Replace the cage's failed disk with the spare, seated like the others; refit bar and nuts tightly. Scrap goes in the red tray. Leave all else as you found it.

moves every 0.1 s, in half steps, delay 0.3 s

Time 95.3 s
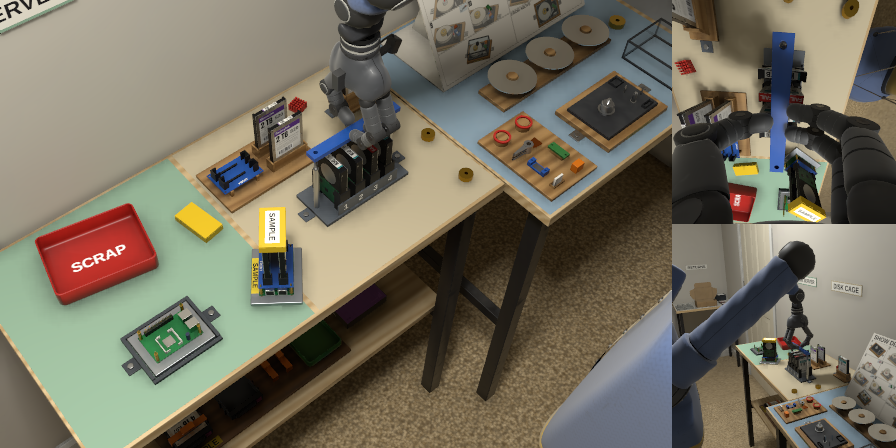C552 R518752493500600500565500424014t500476659i515512661m485512661e624640516

R553494407e518490500
R552516409e509504507
R545538419e495518515
R531570445e480534522
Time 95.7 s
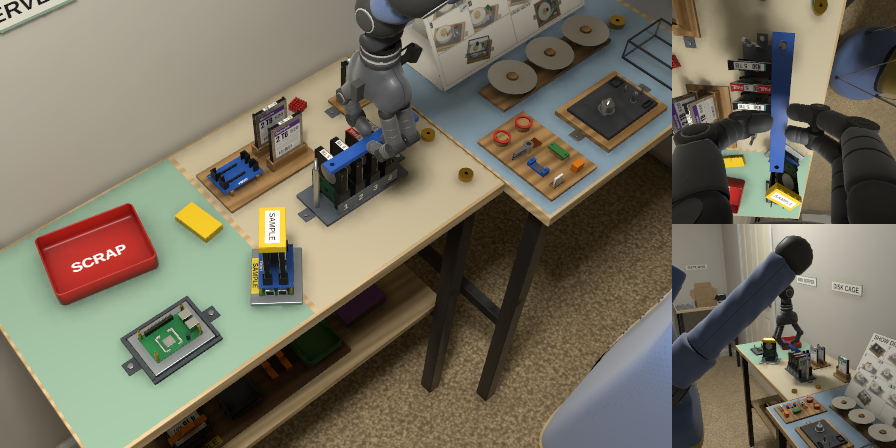C552 R528749477500600501565501424014t500476659i515512661m485512661e629637516

R515592470e469550529
R505604487498502500500e463560532
R502600496e463560530
R502584498e468552523
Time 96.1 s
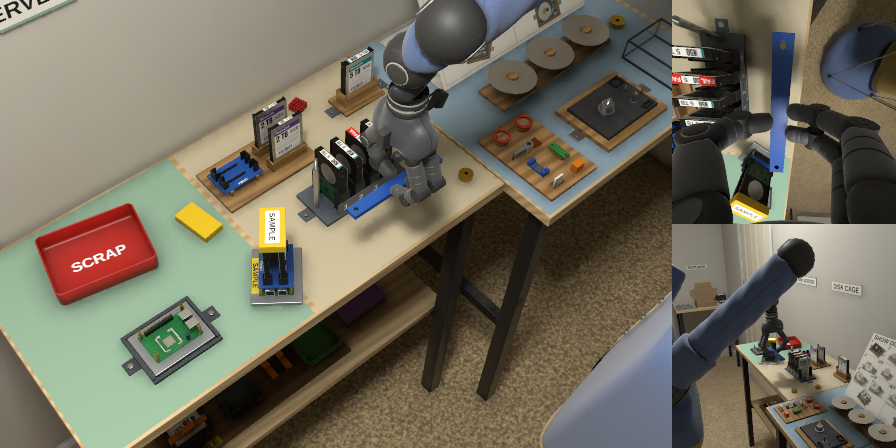C552 R535762465500600501565500424014t500476659i515512661m485512661e625642519

R502566496
R502546496
R500532498
R500526498
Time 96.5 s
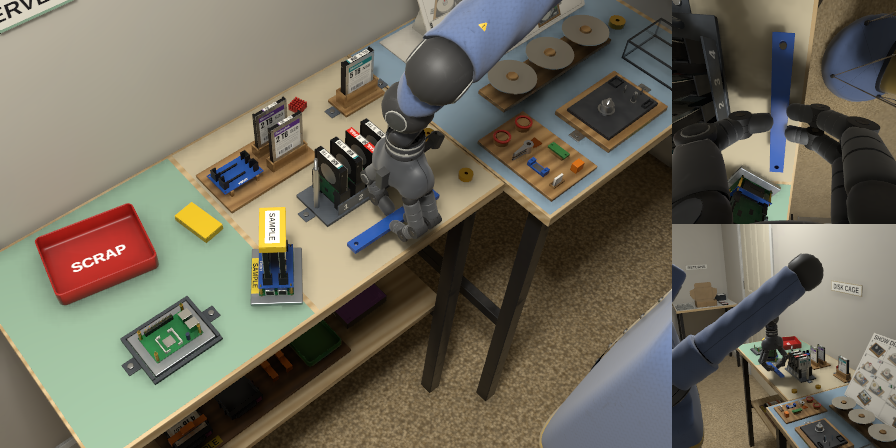C552 R535781465500600500564500424014t500476659i515512661m485512661e618653523

R500524498
R500516498
hold
Rt500510495m500494497
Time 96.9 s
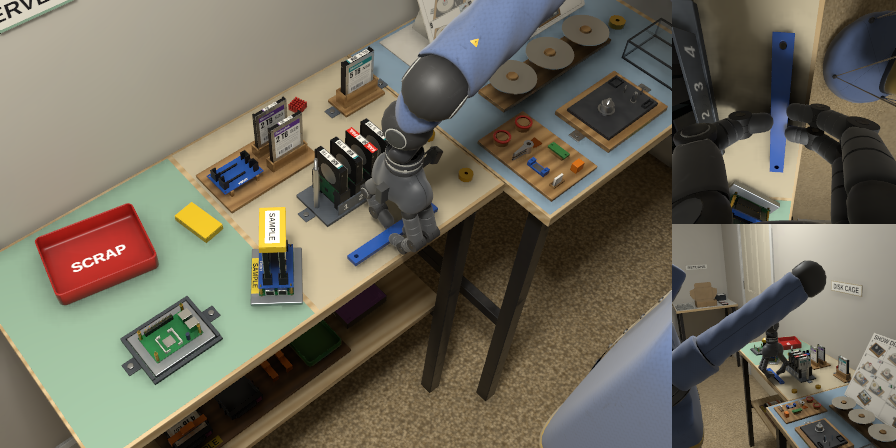C552 R535788465500600500564500424014t500476659i515512661m485512661e616658525

hold
R500498498
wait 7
Rt500509495m500495497
Rt500504498i500496498m500497499
Rt500499500i500501500m500501500
Rt500498500i500502500m500502500
Rt500497500i500503500m500503500
Rt500497500i500509500m500509500
Rt500501500
Rt500504500
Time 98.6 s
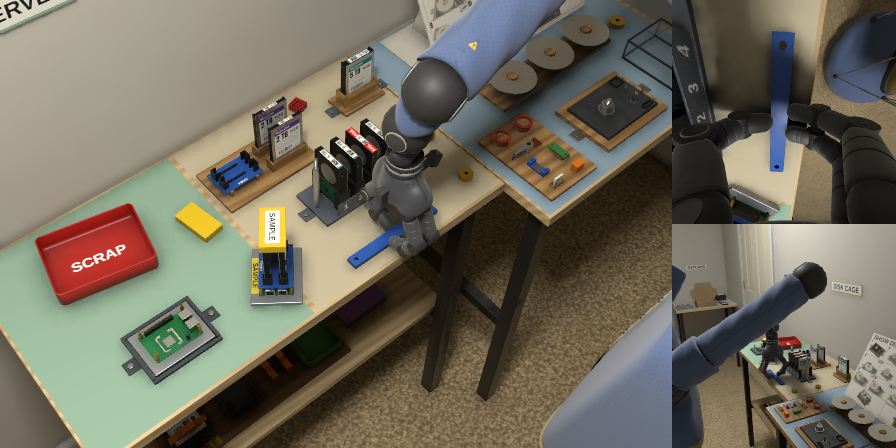C552 R535789465500600500564500424017t500474659i515514660m485514661e615658525

Ri500502500
hold
Rm500500499
Rt500501499
